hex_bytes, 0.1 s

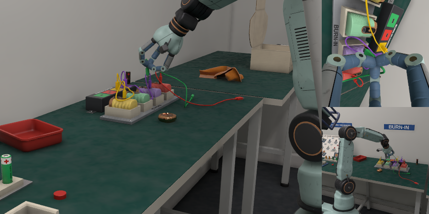R -35 238 1380, -56 78 28, -61 -62 50, 0, tips 0 -6 131, 8 3 133, -7 3 133. Base. Camera 381, 1 26 97, 100 -3 0

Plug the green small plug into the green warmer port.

85180C8667DE85779FDB2800800800800800800800800800800800800
